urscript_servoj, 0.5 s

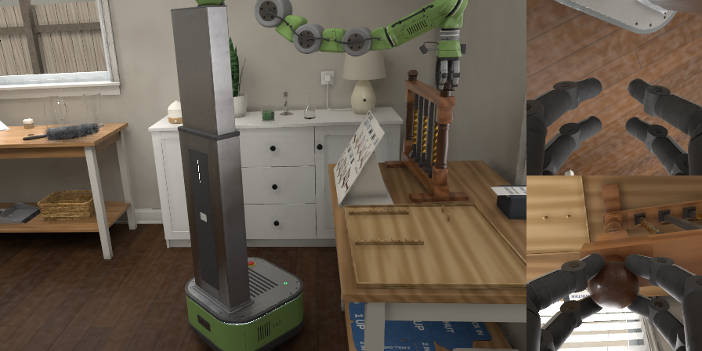R joints 62 53 20 42 114 155 10, 363 -726 1161, 0 0 -100, 74 68 0, 14, tips 20 -14 144, 18 16 145, -18 17 145, -18 -17 144. L joints 49 -9 -10 60 144 67 144, 74 287 606, -36 -2 -93, -88 -33 34, 20, tips 18 18 146, 18 -18 146, -18 -18 146, -18 18 146. Torso joints 845. Base. Camera -1099 -1551 1402, 60 74 -31, 77 -64 -5
servoj([1.0780, 0.9321, 0.3418, 0.7388, 1.9939, 2.6978, 0.1738]) # right
rq_move(226) # right
set_thumb([0.020, -0.014, 0.144]) # right
set_index([0.018, 0.016, 0.145]) # right
set_middle([-0.018, 0.017, 0.145]) # right
set_ring([-0.018, -0.017, 0.144]) # right
servoj([0.8514, -0.1564, -0.1731, 1.0448, 2.5129, 1.1702, 2.5137]) # left
rq_move(214) # left
set_thumb([0.018, 0.018, 0.146]) # left
set_index([0.018, -0.018, 0.146]) # left
set_middle([-0.018, -0.018, 0.146]) # left
set_ring([-0.018, 0.018, 0.146]) # left
set_torso([0.845])
set_base([0.000, 0.000, 0.0000])

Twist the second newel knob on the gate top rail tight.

servoj([1.0744, 0.9377, 0.3384, 0.7350, 1.9917, 2.6984, 0.7268]) # right
rq_move(255) # right
set_thumb([0.018, 0.007, 0.133]) # right
set_index([0.019, -0.019, 0.125]) # right
set_middle([-0.017, -0.019, 0.124]) # right
set_ring([-0.017, 0.019, 0.123]) # right
servoj([0.8507, -0.1509, -0.1757, 1.0369, 2.5139, 1.1648, 2.5176]) # left
set_middle([-0.018, -0.019, 0.147]) # left
set_ring([-0.018, 0.019, 0.147]) # left
set_torso([0.846])
set_base([0.000, 0.000, 0.0001])
